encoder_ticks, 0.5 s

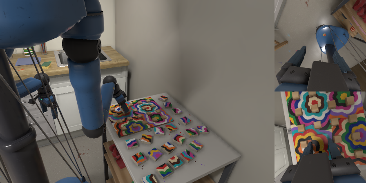R joints -29 0 108 -21 -94 55, 467 -92 905, 37 -21 -90, -49 -87 0, 53. L joints 7 -49 143 0 -94 -7, 147 224 906, 0 0 -100, 0 -100 0, 94. Torso joints 746. Base. Camera -293 -671 1571, 73 47 -49, 56 -83 5
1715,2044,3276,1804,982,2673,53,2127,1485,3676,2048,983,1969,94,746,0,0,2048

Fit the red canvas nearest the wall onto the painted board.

1711,2041,3243,1800,1019,2690,43,2126,1485,3676,2048,983,1970,94,746,0,0,2048
